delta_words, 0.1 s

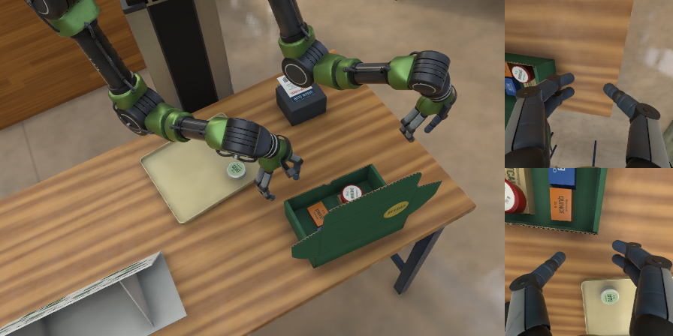R -27 1029 594, 10 98 -16, -82 -1 -57, 69, tips 0 -44 146, 12 42 147, -12 42 147. L 333 999 715, -16 98 -6, 91 17 38, 42, tips 0 31 146, 12 -29 147, -12 -29 147. Base. Camera 1141, -9 84 53, 99 10 0

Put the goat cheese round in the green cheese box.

R left 70 down 14 away 59 ccw 8 close 1t500500500i500501500m500500500 L right 0 tipaway 0 close 1i500501500m500500500 B500500500
